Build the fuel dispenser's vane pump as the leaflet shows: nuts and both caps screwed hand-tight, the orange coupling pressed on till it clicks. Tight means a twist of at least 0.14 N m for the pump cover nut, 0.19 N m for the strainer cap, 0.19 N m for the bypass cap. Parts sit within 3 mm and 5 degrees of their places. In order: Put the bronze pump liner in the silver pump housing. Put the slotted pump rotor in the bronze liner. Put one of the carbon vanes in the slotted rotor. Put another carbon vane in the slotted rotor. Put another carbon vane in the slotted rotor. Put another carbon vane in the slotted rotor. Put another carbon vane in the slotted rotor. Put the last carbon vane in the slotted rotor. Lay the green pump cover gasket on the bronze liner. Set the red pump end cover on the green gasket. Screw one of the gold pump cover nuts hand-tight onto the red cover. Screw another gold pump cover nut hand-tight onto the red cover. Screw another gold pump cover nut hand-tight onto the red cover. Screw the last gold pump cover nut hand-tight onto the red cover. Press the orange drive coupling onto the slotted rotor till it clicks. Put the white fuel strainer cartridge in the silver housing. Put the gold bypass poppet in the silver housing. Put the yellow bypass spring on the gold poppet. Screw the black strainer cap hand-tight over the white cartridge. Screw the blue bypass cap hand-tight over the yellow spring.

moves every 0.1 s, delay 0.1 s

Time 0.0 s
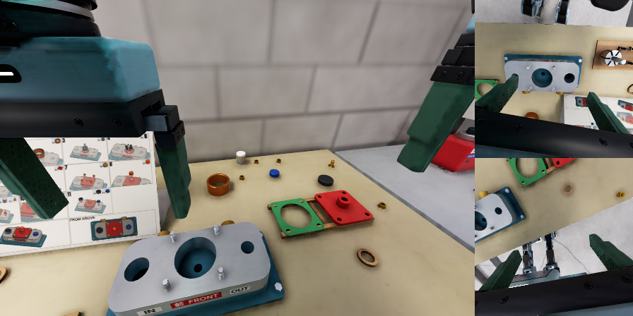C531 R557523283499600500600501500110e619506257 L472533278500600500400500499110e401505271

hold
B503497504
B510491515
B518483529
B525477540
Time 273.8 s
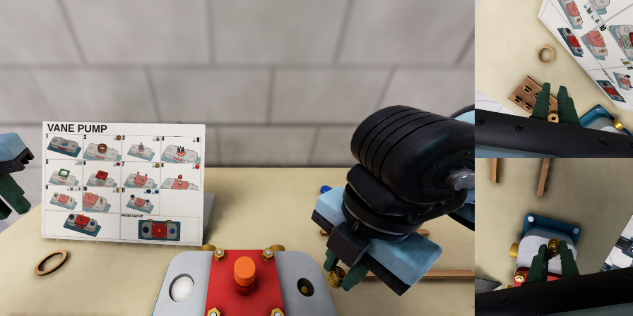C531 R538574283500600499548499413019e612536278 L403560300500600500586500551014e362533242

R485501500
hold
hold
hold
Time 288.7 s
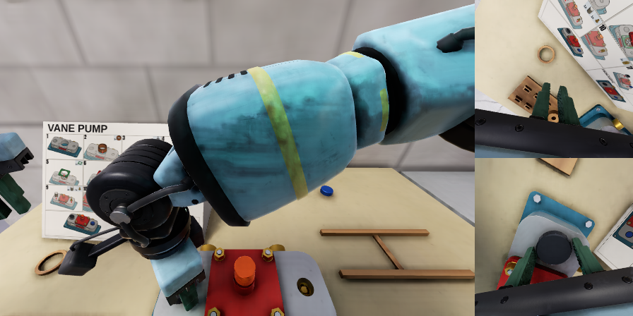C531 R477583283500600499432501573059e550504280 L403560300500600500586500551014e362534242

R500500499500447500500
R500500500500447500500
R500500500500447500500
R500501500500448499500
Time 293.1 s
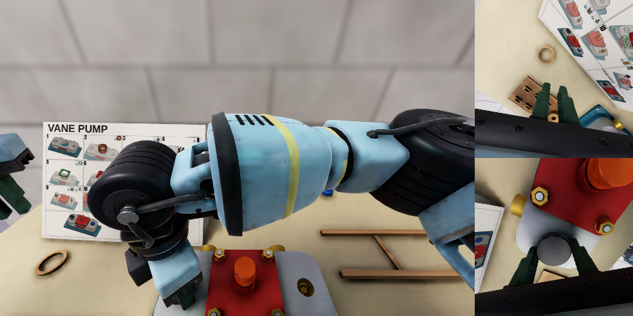C531 R477583283500600499553499415051e554527291 L403560300500600500586500551014e362534242

R501500501501553500500e501484495
R501500501501553500500
R502500501501553500500
R502500501501553500500
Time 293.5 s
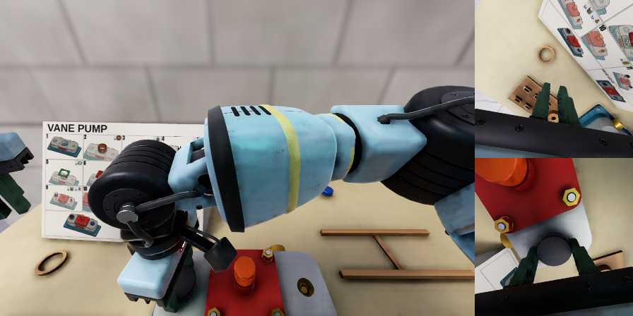C531 R477583283499600498475498403051e554521289 L403560300500600500586500551014e362534242

R502499501501553499500
R502499501501552499500
R502499501501553499500
R502499501501553499500e496480490
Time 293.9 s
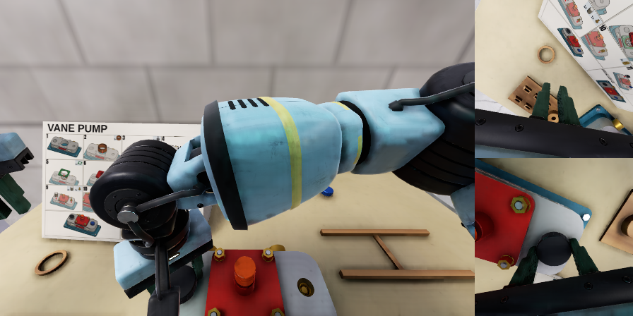C531 R477583283499600499413498451051e553516287 L403560300500600500586500551014e362534242

R502499501501552499500
R502499501501553499500
R502499501501553499500
R502499501500553499500
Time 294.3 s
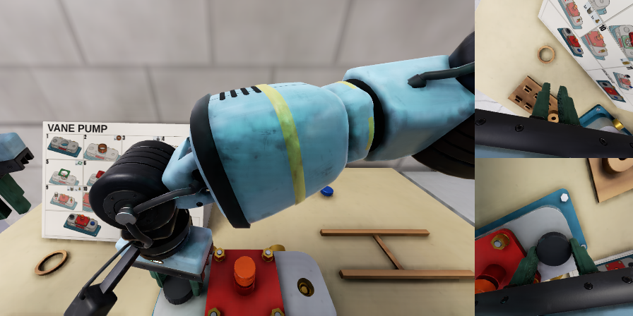C531 R477583283499600499404499529051e552509283 L403560300500600500586500551014e362534242

R502499501500549499500
R502499501500530499500
R502499501500511499500
hold
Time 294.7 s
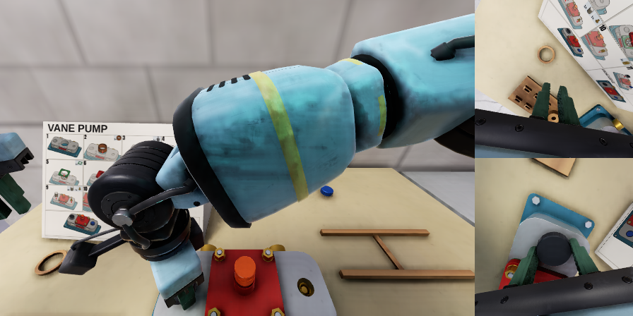C531 R477583283499600499442500581051e550503280 L403560300500600500586500551014e362534242

hold
R502499501500500499510
R502499501500500499508
R501499501
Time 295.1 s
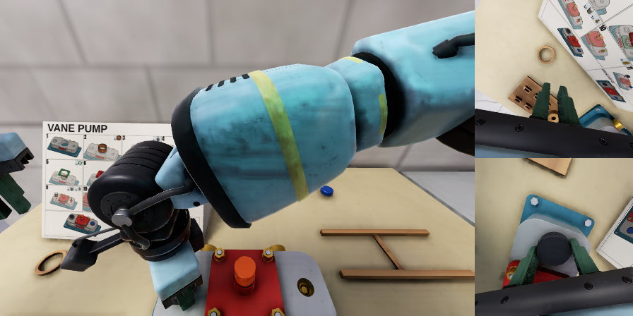C531 R477583283499600499444500583058e550503279 L403560300500600500586500551014e362534242

hold
R499500500500496500500
R499500499500477500500e504515510
R500500499500457500500
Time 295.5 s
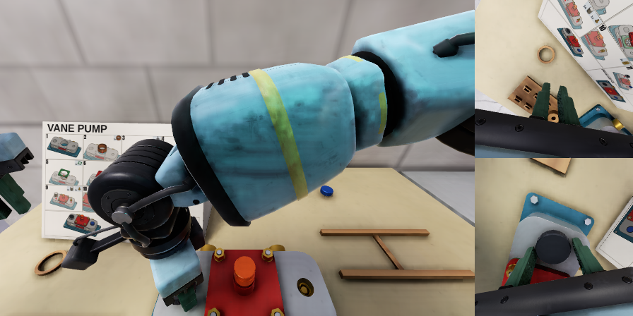C531 R477583283499600499442500581059e550503279 L403560300500600500586500551014e362534242

R500501500500449499500
R500500500500448499500
R500500500500447500500
R500500500500447500500
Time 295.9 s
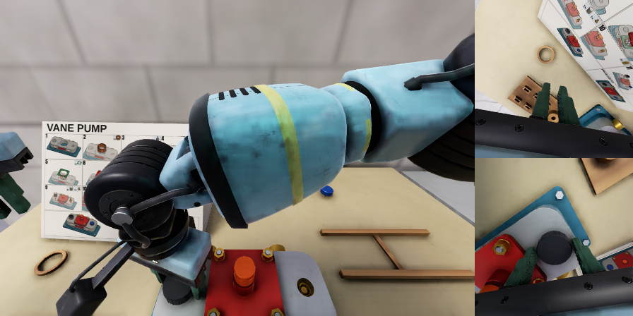C531 R477583283500600499403500523059e552511285 L403560300500600500586500551014e362533242

R500500500500448500500
R499500500500447500500
R499501499500447500500
R500501500500447499500
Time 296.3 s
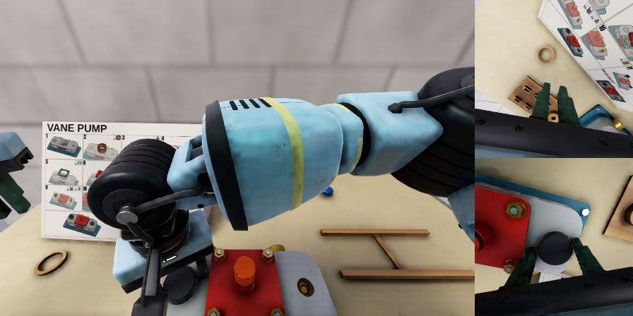C531 R477583283499600500416499446059e554518288 L403560300500600500586500551014e362533242

R500500500500448499500e500508503
R500500500500447500500
R500500499499447500500
R500500500499447500500
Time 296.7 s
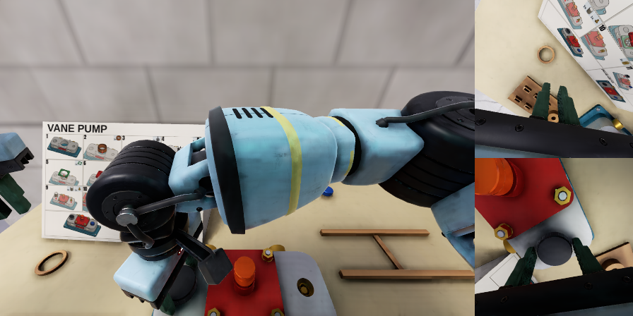C531 R477583283500600500481500402059e554524290 L403560300500600500586500551014e362534242

R499500500500448500500
R500500500500448500500
R500500499500447499500e498501500
R500500500500447500500
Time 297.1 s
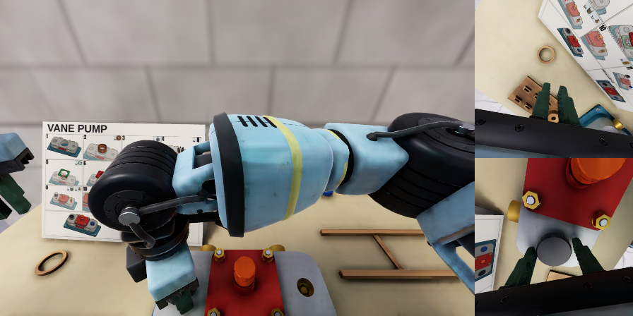C531 R477583283500600499557500418059e554529292 L403560300500600500586500551014e362534242

R500500500500447500500
R500501500500447500500
R500500500500448500500e500505501
R500500500500448499500
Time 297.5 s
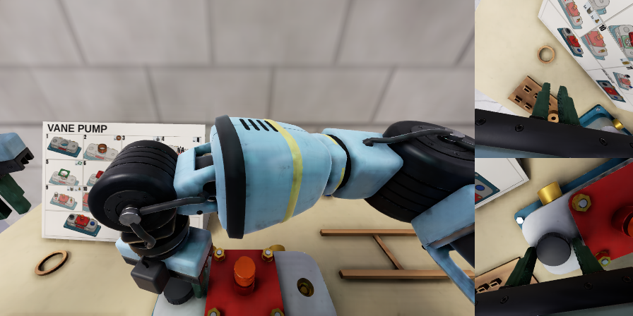C531 R477583283499600499599500485059e554532292 L403560300500600500586500551014e362534242

R500500500500447499500
R499500500500447500500
R499500500500447500500
R500500500500451499500
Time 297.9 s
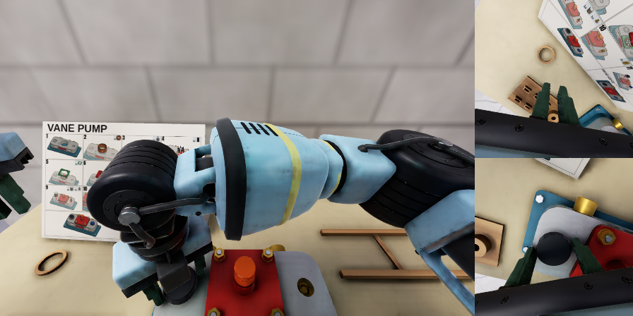C531 R477583283499600500579501561059e553534293 L403560300500600500586500551014e362534242

R500500500500470500500
R500500500500490500500
hold
R500500500500500500460
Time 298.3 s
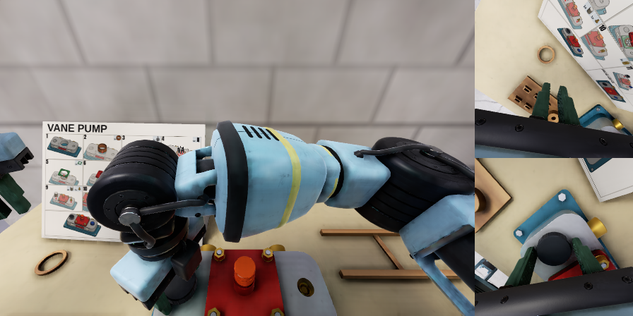C531 R477583283500600500543501590059e553537293 L403560300500600500586500551014e362534242

R500500500500500500460
R500500500500500500460
R500500500500500500490
R500500500500504500490
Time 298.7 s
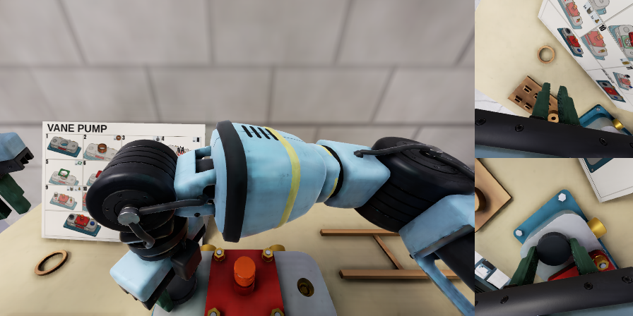C531 R477583283500600500543500590051e553537293 L403560300500600500586500551014e362534242

R500500500500523500490
R500500500500543500500e501491498
R500500500500551500500
R500500500500552500500
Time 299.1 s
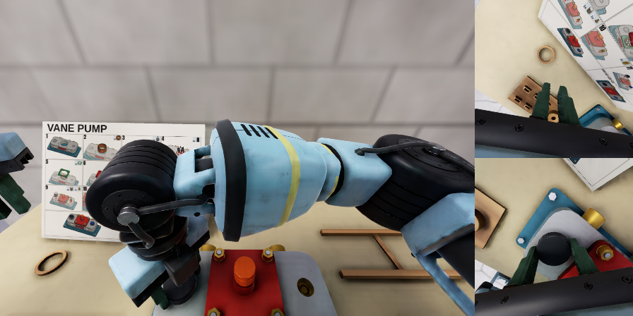C531 R477583283500600500571500571051e553535293 L403560300500600500586500551014e362534242

R501500500500552500500
R500500500500553501500
R500500500500553500500e501490498
R500500500501553500500
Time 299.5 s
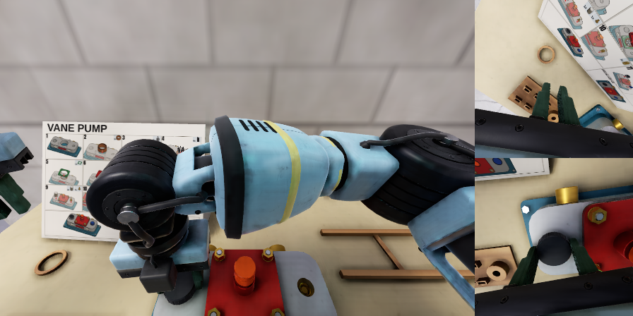C531 R477583283500600499600500499051e553532292 L403560300500600500586500551014e362534242

R500500500501553501500
R501500500501553501500
R501500500501552500500e502488497
R500500500501552500500
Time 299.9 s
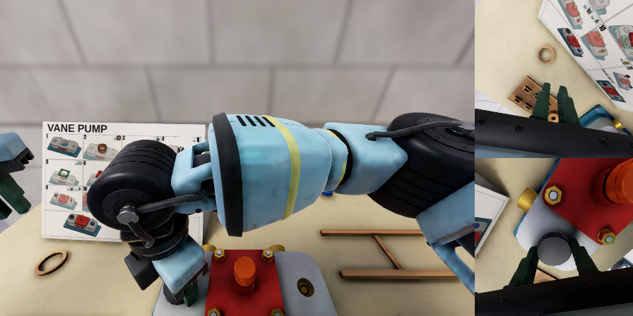C531 R477583283500600499568499427051e554528291 L403560300500600500586500551014e362534242

R500500500501553500500
R501500500501553500500
R501500501501552500500e500485495
R501500501501553500500
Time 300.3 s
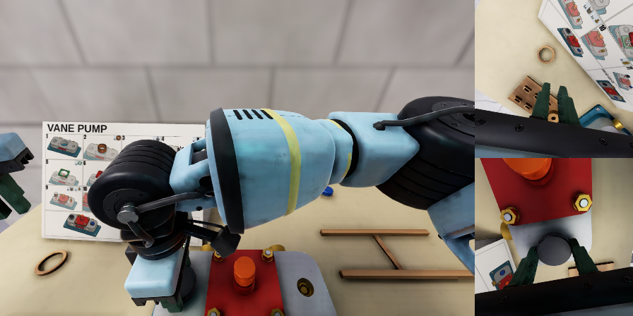C531 R477583283500600498495498400051e554523290 L403560300500600500586500551014e362534242

R501500501501553500500
R501500501501553500500
R501500501501553499500
R501500501501553499500e496483492
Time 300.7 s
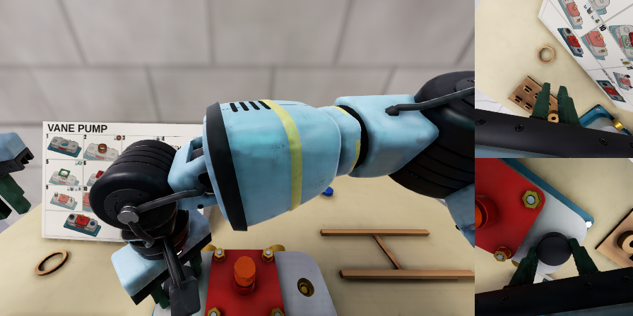C531 R477583283499600498424498435051e554518288 L403560300500600500586500551014e362534242

R501500501501553499500
R502500501501553499500
R502499502501553499500
R502499502501553499500e495480488
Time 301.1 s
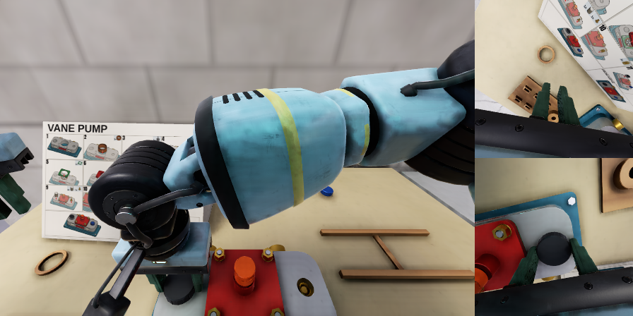C531 R477583283499600499400499509051e553511285 L403560300500600500586500551014e362534242

R502499502501553499500
R502499502500549499500
R502499502500531499500
hold
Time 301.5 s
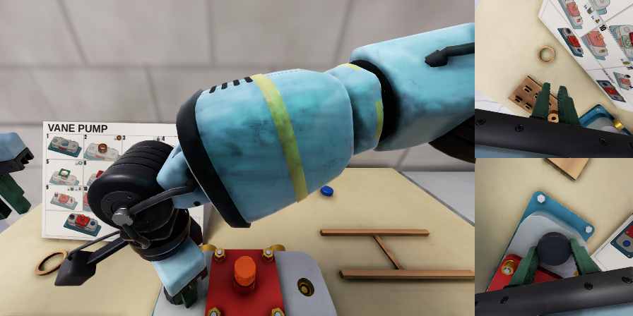C531 R477583283499600499436500577051e550504280 L403560300500600500586500551014e362534242

hold
hold
R502499502500500499510
R502499502500500499508
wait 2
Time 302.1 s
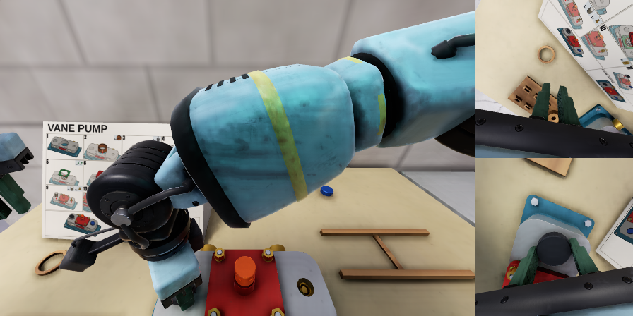C531 R477583283499600499443500583051e550503279 L403560300500600500586500551014e362534242

hold
hold
R500500499500488500500e503510507
R500500499500466500500e506521514
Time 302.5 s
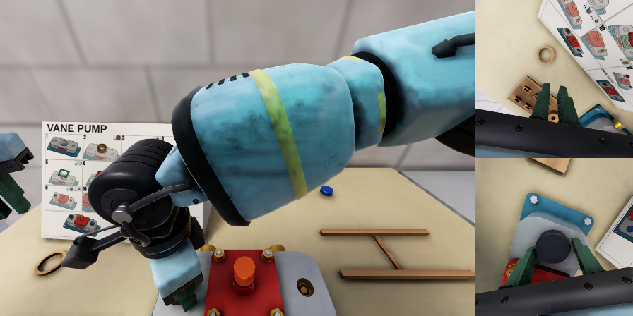C531 R477583283500600499442500581059e550503279 L403560300500600500586500551014e362534242

R500501500500452499500
R499500500500448499500
R499500500500447500500
R500500500500447500500
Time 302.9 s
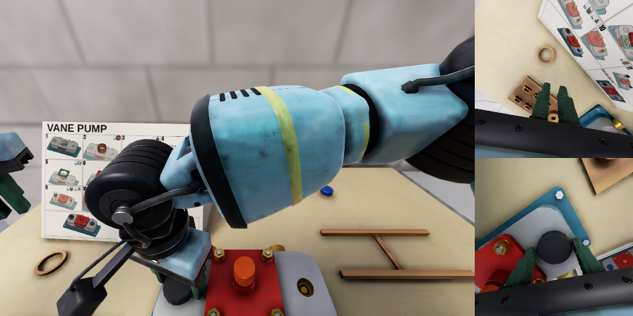C531 R477583283500600499403500523059e552511285 L403560300500600500586500551014e362534242

R500500500500447500500
R500500499500447500500
R500501499500447500500
R500500500500447500500e501510504
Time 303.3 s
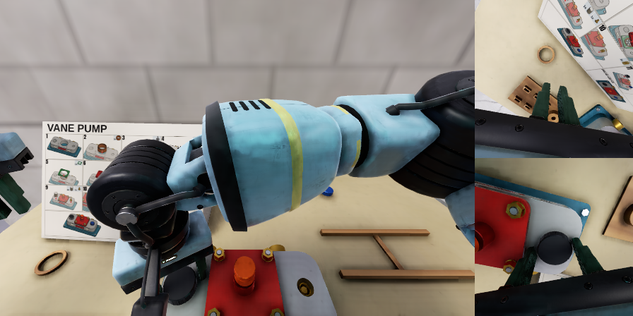C531 R477583283500600500416499446059e553518288 L403560300500600500586500551014e362534242

R500500500500447499500
R500500500500447499500
R499500500499447500500
R499500500499447500500
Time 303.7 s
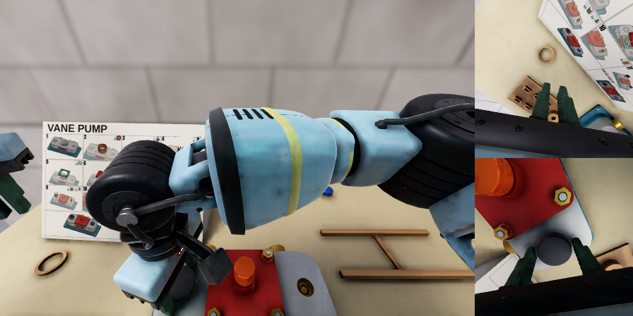C531 R477583283500600500481500402059e554523290 L403560300500600500586500551014e362534242

R500500499500447500500
R500500500500448500500
R500500500500448500500e500504501
R500501500500447500500e500500500
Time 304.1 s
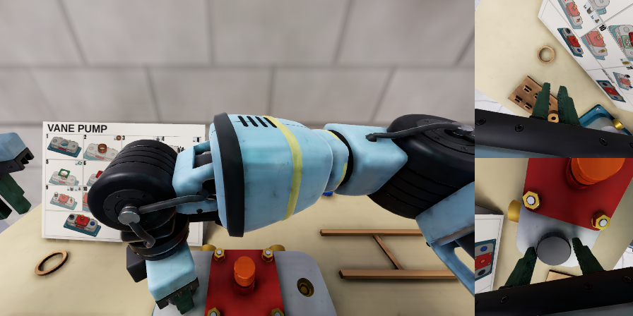C531 R477583283500600499558500418059e554529292 L403560300500600500586500551014e362534242

R500500500500459500500
R500500500500481500500
hold
hold
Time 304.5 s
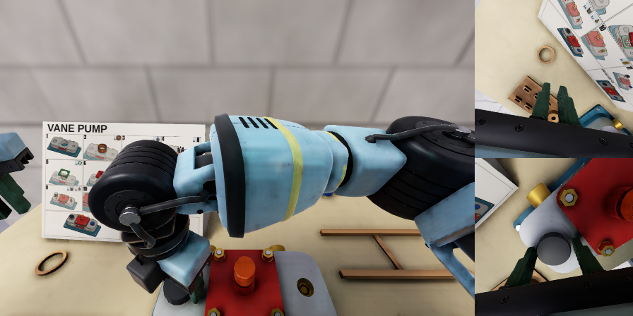C531 R477583283499600500589500454059e554530292 L403560300500600500586500551014e362534242

R500500500500500500460
R500500500500500500460
R500500500500501500460
R500500500500500500490
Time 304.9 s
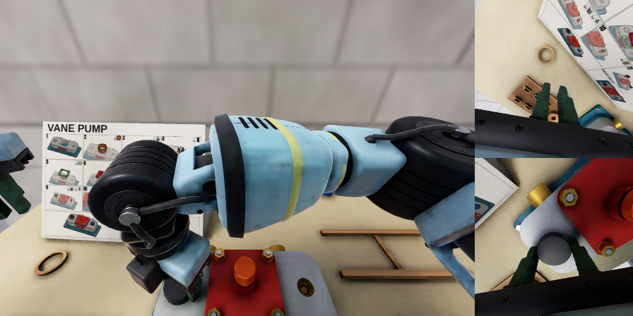C531 R477583283499600500589500454051e554530292 L403560300500600500586500551014e362534242

R500500500500511500490
R500500500500531500490
R500500500500544500500e499489497
R500500500500548500500
